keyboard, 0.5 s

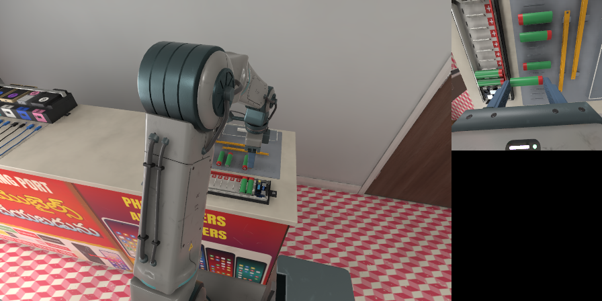R 90 517 533, -1 100 1, 21 0 98, 64. Base. Head -77 42. Camera 584, 0 68 74, 100 0 0

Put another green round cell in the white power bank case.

> a41 f3 s63 l1 x14
